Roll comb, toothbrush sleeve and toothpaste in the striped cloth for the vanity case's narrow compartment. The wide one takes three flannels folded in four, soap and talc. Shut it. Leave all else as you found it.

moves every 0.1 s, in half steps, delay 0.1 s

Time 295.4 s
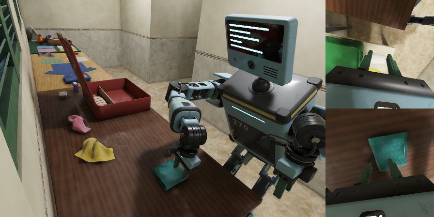C527 R527647397488598519448478582046e523586463 L596614349500600500584500554041e668574325

R494532505515500509500
R494538505515500509500
R495544504512500508500
R497542503508500507500
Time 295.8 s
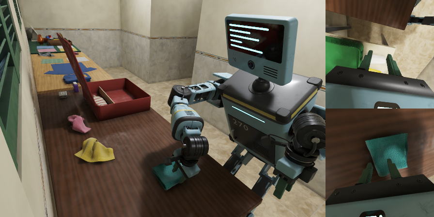C527 R525654398482594529450466579042e527590458 L596614349500600500584500554041e668574325

R498532501505500503500
R500522500
R500512500
hold
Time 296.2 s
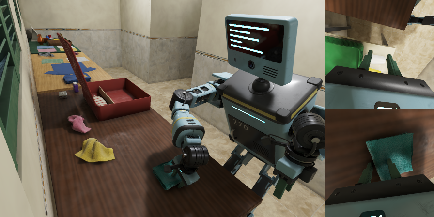C527 R525660398480593532450462578042e529594456 L596614349500600500584500554041e668574325

hold
R500504500500500500495
hold
R500502500500500500495
hold
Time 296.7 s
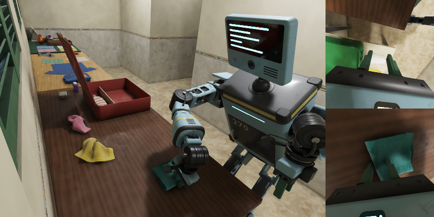C527 R525660398480593532451463578037e529594456 L596614349500600500584500554041e668574325

R500500500500500500495
hold
R500500500500500500495
hold
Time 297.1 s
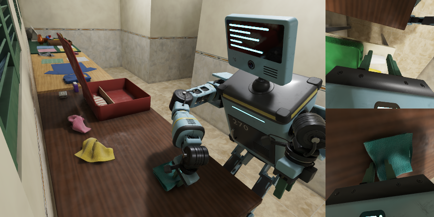C527 R525660398480593532451462578027e529594456 L596614349500600500584500554041e668574325

R500502500500500500495
hold
R500502500500500500495
hold
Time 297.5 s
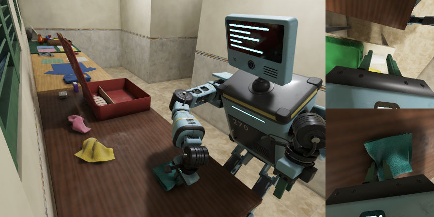C527 R525660398480593532451462578018e529594456 L596614349500600500584500554041e668574325

R500502500500500500495
hold
R500502500500500500497
hold
R500502500499500498497
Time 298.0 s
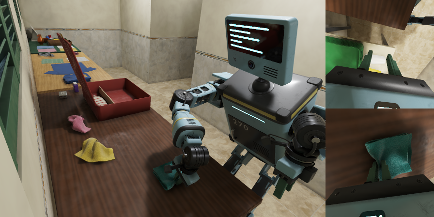C527 R525660398480593532451462578011e529594456 L596614349500600500584500554041e668574325

hold
R500504503500500500497
hold
hold
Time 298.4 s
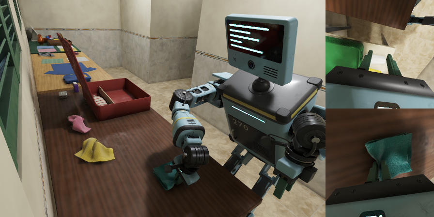C527 R525660398480593532451462578010e529594456 L596614349500600500584500554041e668574325

hold
R500486503499500498496
R498468507497500497500e490472513
R496452511495500497500e484466521
R496440514495500497500e481462528
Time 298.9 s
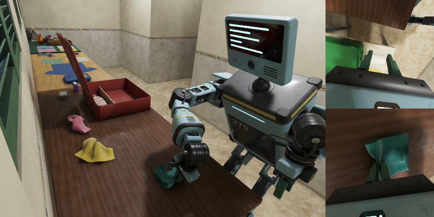C527 R525657399480593531450463579009e528591457 L596614349500600500584500554041e668574325

R495436517493500495497
R495438519493500495497
R494438521492500493497
R492438522492500493497
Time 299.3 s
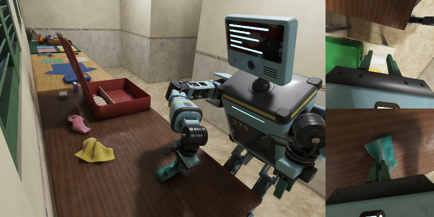C527 R524644403483595526449469580009e523584464 L596614349500600500584500554041e668574325

R493440526493500495497
R493442529493500495497
R494446533493500495497
R496448537493500495497e485468548
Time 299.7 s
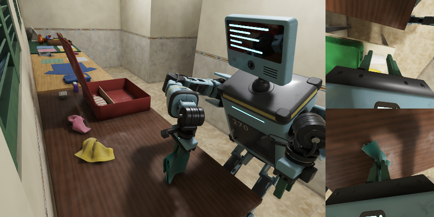C527 R523631408487597520448476582009e519578473 L596614349500600500584500554041e668574325

R497448541495500497497e489460550
R500450544495500497497e493454552
R499454547493500495497e493460558
R499458547493500495497
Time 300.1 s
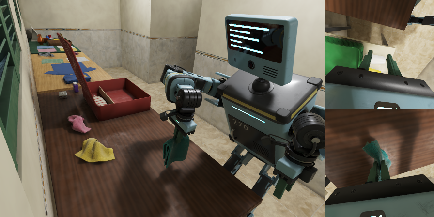C527 R523619417489598516447481583009e517570484 L596614349500600500584500554041e668574325

R498460551496502495497
R496462552496502495497
R494466553495500497497
R494470556495500497497
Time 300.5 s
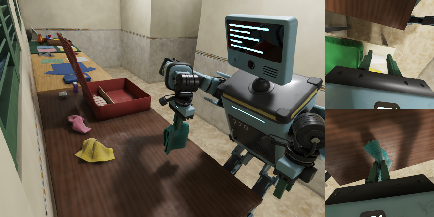C527 R523611428493599512447486584009e515565497 L596614349500600500584500554041e668574325

R494476553496500495497
R493480549497500497497
R493484539499500498497
R496490529499500498497
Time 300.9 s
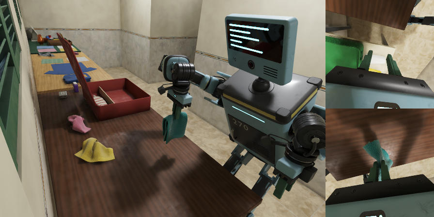C527 R521605440495600508447490584009e514565510 L596614349500600500584500554041e668574325

R499496514499500498497
R500498503499500498497
R500500500500500500497
R500500500500500500497
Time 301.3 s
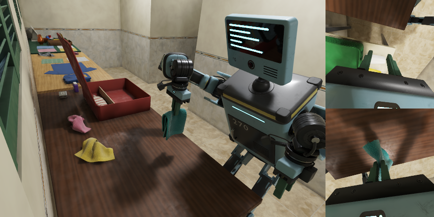C527 R521604444495600508447491584009e514565514 L596614349500600500584500554041e668574325

hold
hold
R500500500499500498497
R500500500499500498497
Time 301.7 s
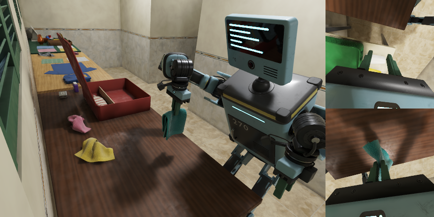C527 R521604444495600508447491584009e514565514 L596614349500600500584500554041e668574325

hold
hold
R500500500500500500497
R500500500500500500497
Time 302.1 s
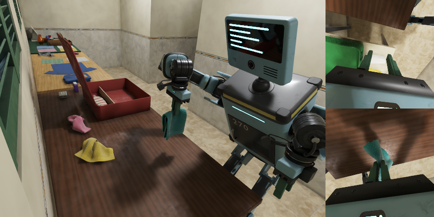C527 R521604444496600508447491584009e514565514 L596614349500600500584500554041e668574325

hold
hold
hold
hold
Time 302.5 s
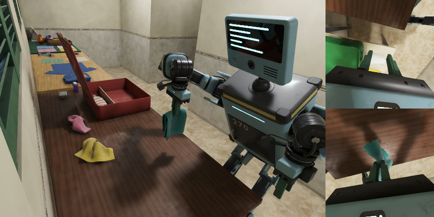C527 R521604444495600508447491584009e514565514 L596614349500600500584500554041e668574325

B500499500
B500497500
R500500500 B500494500
B500490500
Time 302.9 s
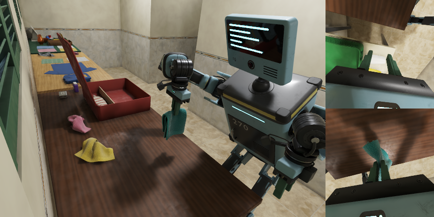C527 R521604444495600508447491584009e513565515 L595614349500600500584500554041e667574326

B501486499
B501482499
B501479499
B500477499
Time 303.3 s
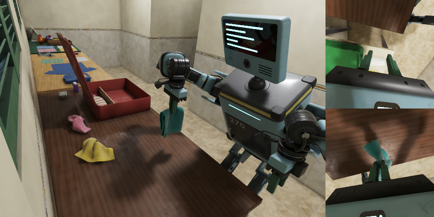C527 R517604449495600508447491584009e510565519 L592614354500600500584500554041e664574331

R500500500 B500474499
B501471499
B501469499
B501467499
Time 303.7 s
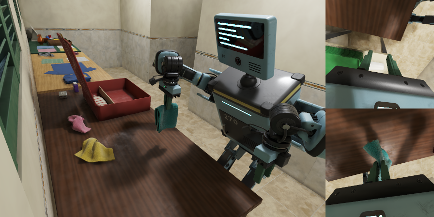C527 R511603459495600508447491584009e504565529 L585614364500600500585500553041e657574340

B501465499
B501464499
B501463499
B501462498
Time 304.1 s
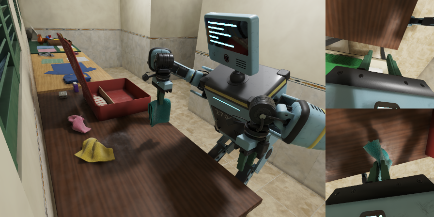C527 R502604472495600508447491584009e495565542 L576614376500600500585500553041e648574352

B501461498
B502461499
B502462499
B501462498
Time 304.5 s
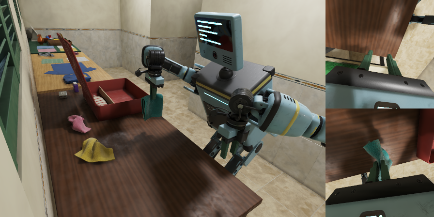C527 R493604486495600508448491585009e486565556 L566614391500600500585500553041e638574366

B501463498
B501464499
B501466499
B501468499
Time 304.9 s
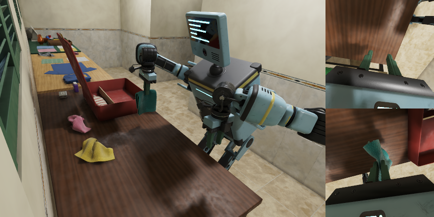C527 R483604500496600508448491585009e477565570 L556614404500600500585500552041e628574379

R502500499498500501497 B501470499
B501473499
B500475499
B500478499
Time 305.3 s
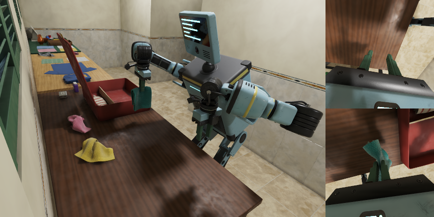C527 R476604512495600507448491585009e470565582 L548614415500600500585500552041e620574390

R502500499499500498497 B501481499
R502500499499500498497 B501485500
R500500497500502500497 B500489500
R500498497500502500497 B500492500
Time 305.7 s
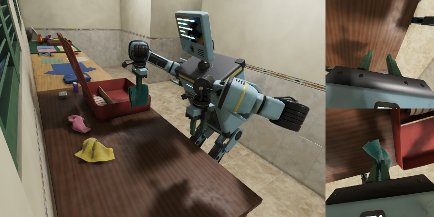C527 R471604519496600507448492585009e465566590 L543614423500600500585500552041e615574397

R502498499500500500497 B500495500
R500500500500500500497
hold
hold
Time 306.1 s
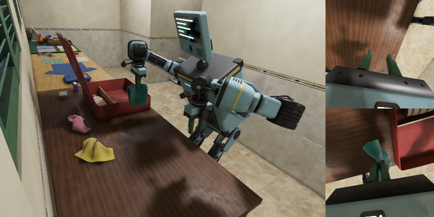C527 R470604521495600507449491585009e464565591 L542614425500600500585500552041e614574399

hold
hold
hold
hold
